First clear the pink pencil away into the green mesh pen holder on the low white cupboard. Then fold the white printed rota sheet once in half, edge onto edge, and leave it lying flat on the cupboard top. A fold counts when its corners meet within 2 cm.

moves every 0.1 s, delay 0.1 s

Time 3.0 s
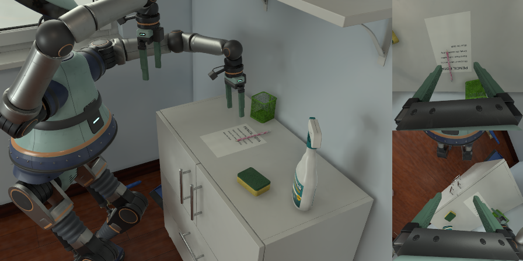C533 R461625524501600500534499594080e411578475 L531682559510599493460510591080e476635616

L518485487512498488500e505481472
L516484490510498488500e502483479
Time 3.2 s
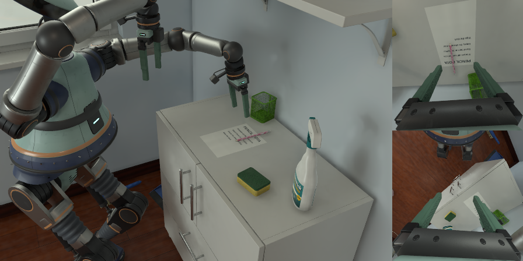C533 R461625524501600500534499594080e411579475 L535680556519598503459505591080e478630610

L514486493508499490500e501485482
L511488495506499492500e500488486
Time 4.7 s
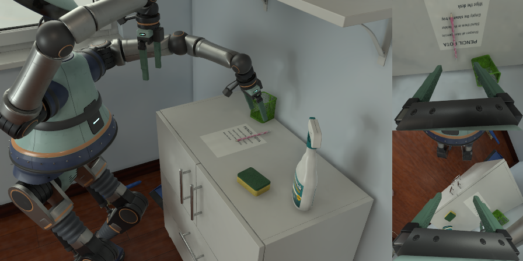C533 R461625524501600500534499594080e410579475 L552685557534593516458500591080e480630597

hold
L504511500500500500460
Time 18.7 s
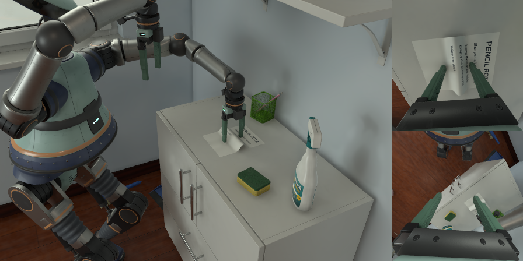C533 R461625524501600500534499594080e411579475 L527707551499600499590501543059e479632602

L500491501500500500494
L500488499
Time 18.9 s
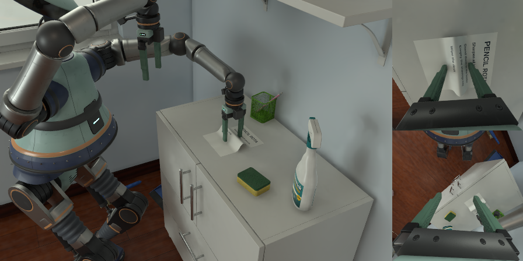C533 R461625524501600500534499594080e411579475 L527707551500600500590500543053e479631602

L501487500500500500491
L500485500
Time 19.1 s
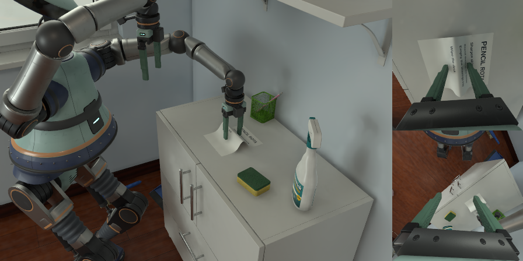C533 R461625524501600500534499594080e411579475 L527703551499600500591501542042e479629602

L500483500500500500490
L500481500
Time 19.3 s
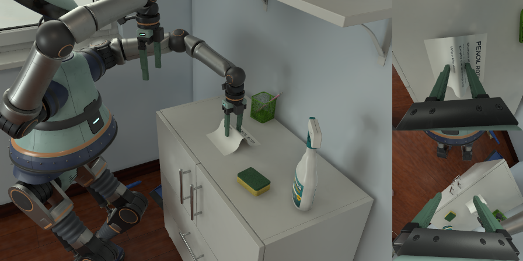C533 R461625524501600500534499594080e411579475 L527701551500600500591500542038e479628602

L500481499500500501490
L500482500
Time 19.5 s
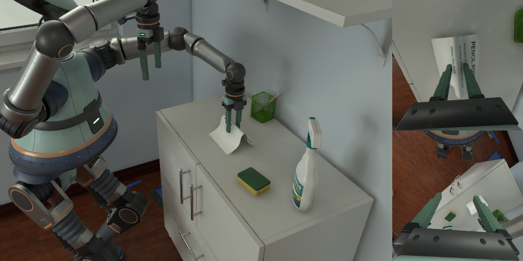C533 R461625524501600500534499594080e411579475 L527696551499600500591501542024e478626602

L500484500500500500490
L500487500500500500490
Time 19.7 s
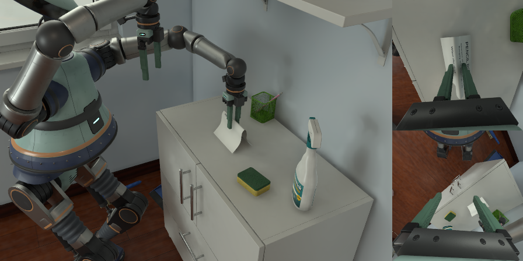C533 R461625524501600500534499594080e411579475 L527693551499600500591501542019e478625602

L500490500500500500495
L500493499
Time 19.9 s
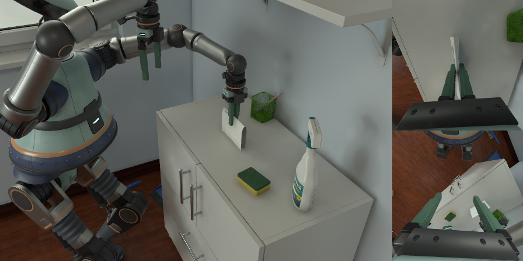C533 R461625524501600500534499594080e411579475 L527690551499600500591501542008e478624602

L500496500
L500498500
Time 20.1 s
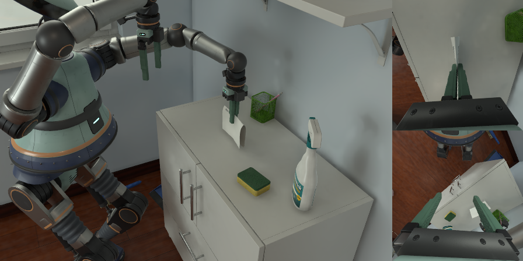C533 R461625524501600500534499594080e411579475 L527688551499600500591501542001e478623602

hold
hold
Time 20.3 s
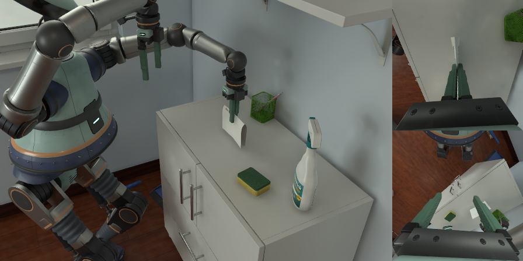C533 R461625524501600500534499594080e411579475 L527688551499600500591501542001e478623602

hold
L500500500500500499500
L501501500502500495500
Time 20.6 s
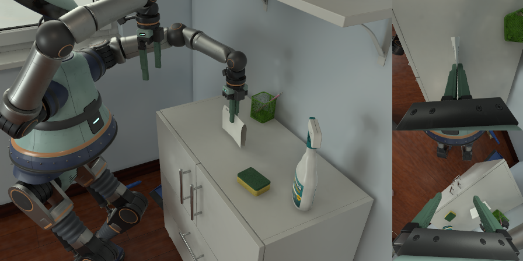C533 R461625524501600500534499594080e411579475 L527688551500600500591500542001e478623602

L502501501505500490500
L503501501507500486500e496487504
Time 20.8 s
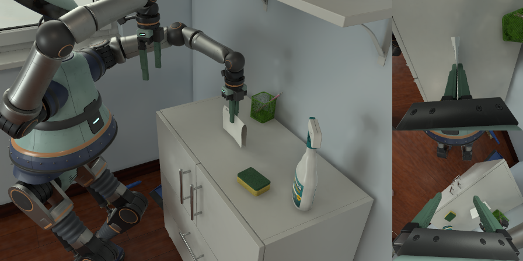C533 R461625524501600500534499594080e411579475 L527688551507600503590493542001e477622603

L503501501508500484500
L503501501508500484500
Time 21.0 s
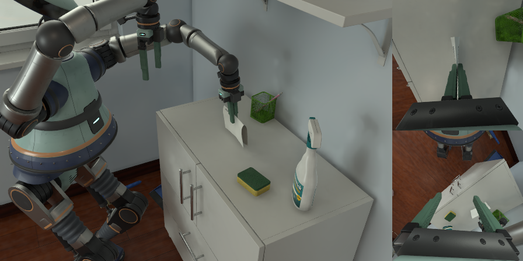C533 R461625524501600500534499594080e411579475 L528688551516598508589482542001e477620604

L503502501508500484500
L502503501508500484500
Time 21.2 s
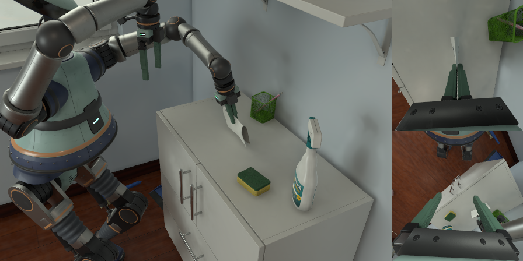C533 R461625524501600500534499594080e411579475 L529689552528595514586469540001e476618604

L502504501508500483500
L502506501508500483500
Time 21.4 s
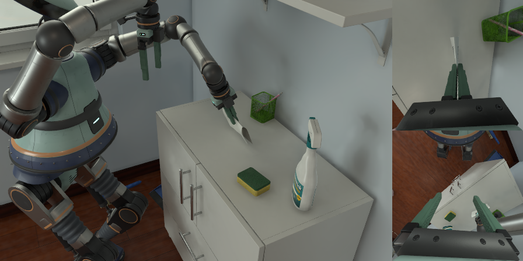C533 R461625524501600500534499594080e411579475 L529689552539590519581456538001e476616603

L502507501508500484500
L502509500508500484500e504509488
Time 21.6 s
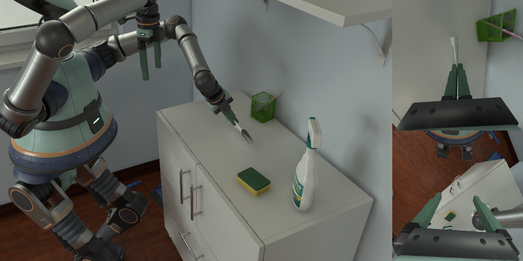C533 R461625524501600500534499594080e411579475 L530691552553581525573441534001e476615600

L502512501508500484500e507520488
L502514501508500484500e507523487
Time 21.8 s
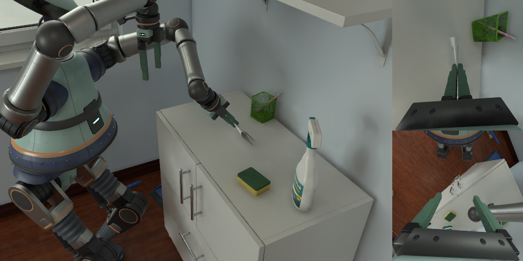C533 R461625524501600500534499594080e411579475 L530693552561574529567433531001e477617598

L501514501508500484500e506524486
L500516500506501488500e505525489
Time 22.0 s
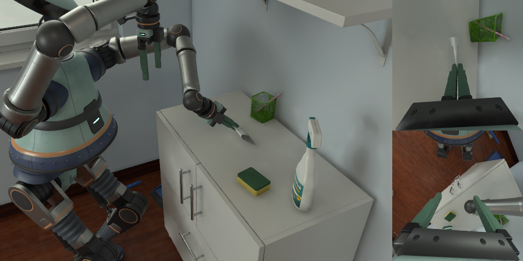C533 R461625524501600500534499594080e411579475 L530697552571562534556422526001e479625594

L500517500504500492520
L501511500
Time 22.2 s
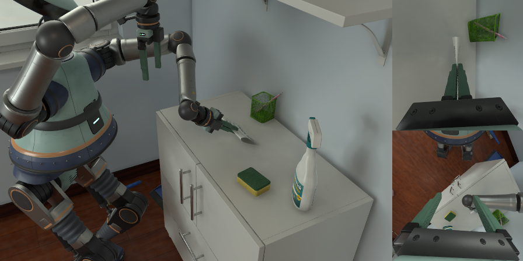C533 R461625524501600500534499594080e411579475 L531700552574557535552418524001e479627593

hold
hold
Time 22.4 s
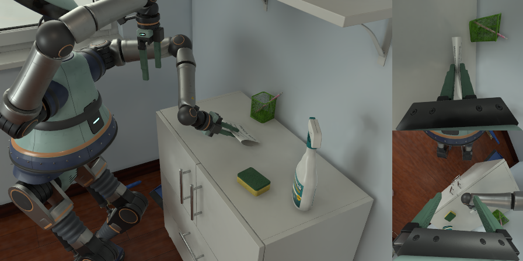C533 R461625524501600500534499594080e411579475 L531702552575555536550417524016e480630591

hold
hold
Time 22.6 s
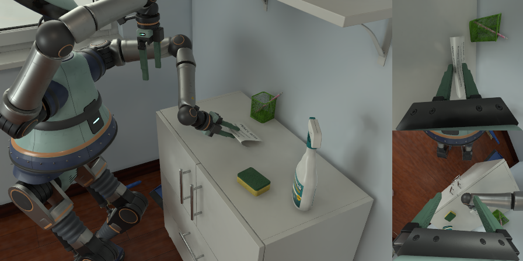C533 R461625524501600500534499594080e411579475 L531702552575556536550417524021e480630591

hold
hold
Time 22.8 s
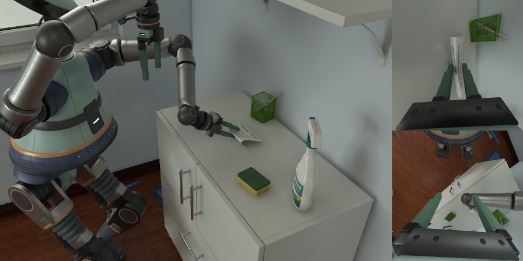C533 R461625524501600500534499594080e411579475 L531702552575556536551417524021e480630591

hold
L489492495
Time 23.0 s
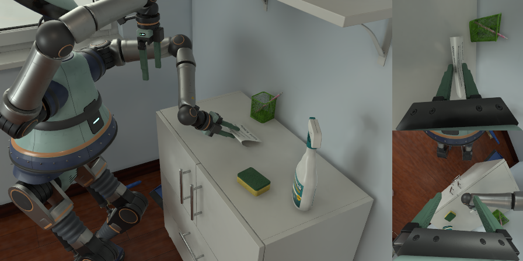C533 R461625524501600500534499594080e411579475 L531702552575556536551417524021e480630592

L479484490499500500500
L479481489494497501500
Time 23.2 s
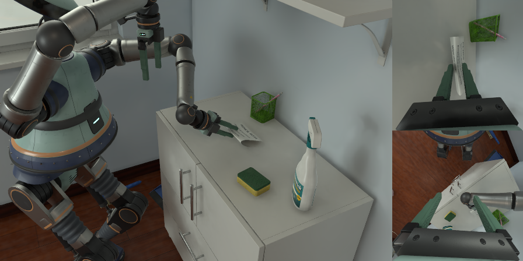C533 R461625524501600500534499594080e411579475 L527699551575556535551417524021e480629591

L486483492489493502540
L493487496486491503540
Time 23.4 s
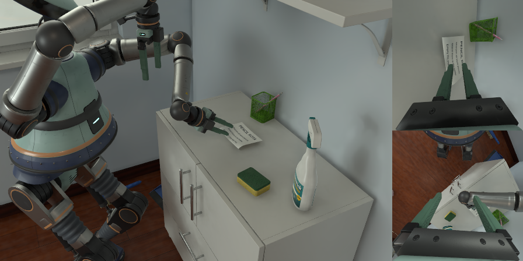C533 R461625524501600500534499594080e411579475 L523695549573559534550419530021e479627591

L498490499485490504540
L501492501485489504540
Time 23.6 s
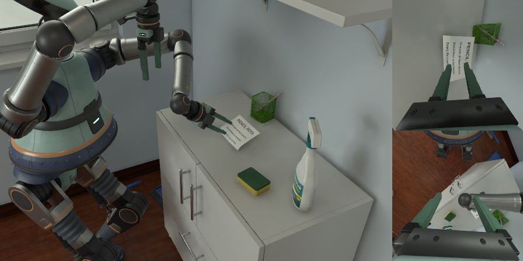C533 R461625524501600500534499594080e411579475 L522693548569564533550424542035e479626594

L502493501485489504540
L501494501485488504500
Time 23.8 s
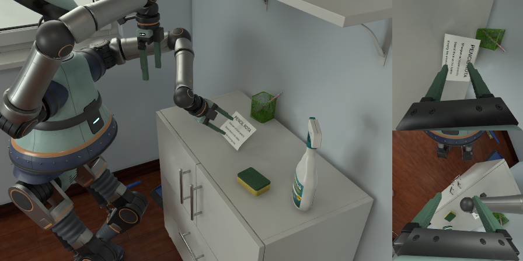C533 R461625524501600500534499594080e411579475 L522691548564570531548431554053e479626597

L501495501485487504500
L501497501486487504500e498498511
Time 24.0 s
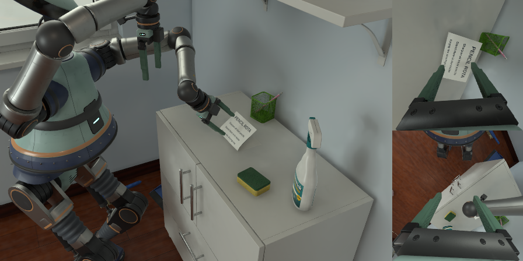C533 R461625524501600500534499594080e411579475 L523689549558577528544442569075e479626601

L501498501487487505500
L501498500487487505500
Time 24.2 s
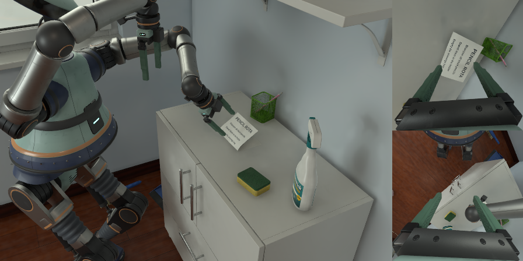C533 R461625524501600500534499594080e411579475 L523689549554580526539449576079e478626602

L500500500487487505500
L501501501488486505500
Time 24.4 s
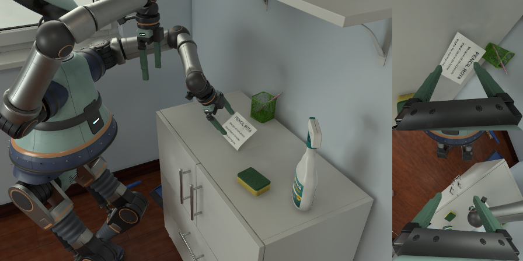C533 R461625524501600500534499594080e411579475 L523689549546586522532461586079e478627605

L501501501489485506500
L500501500489485506500
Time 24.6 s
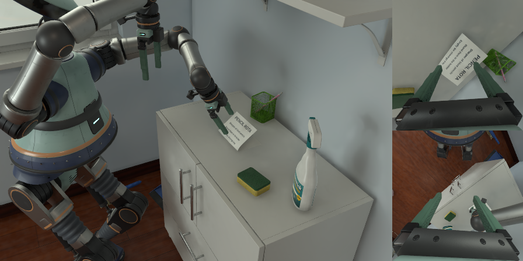C533 R461625524501600500534499594080e411579475 L523689549540590519523470592079e478628606

L499501500489485506500
L500501500490485506500
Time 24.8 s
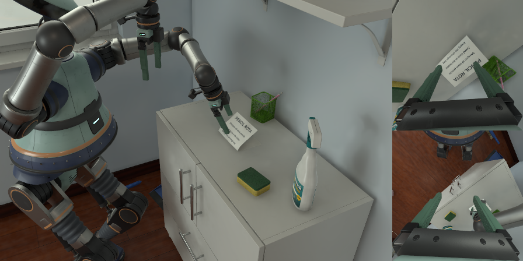C533 R461625524501600500534499594080e411579475 L523689549534593516513478597079e478629607

L500502500491485507500
L500503500492485507500
